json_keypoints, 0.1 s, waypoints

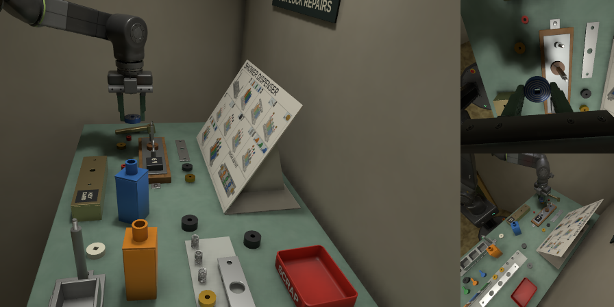R 542 340 128, 0 -1 -100, 100 -1 0, 42. Camera 551 -613 498, 25 86 -45, 97 -24 8
{"arm": {"points": [542.0, 340.8, 248.5, 511.1, 340.5, 128.4, 573.4, 339.8, 128.5]}}

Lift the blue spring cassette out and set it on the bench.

{"arm": {"points": [495.6, 333.6, 166.2, 468.8, 333.7, 46.3, 521.4, 333.0, 46.0]}}
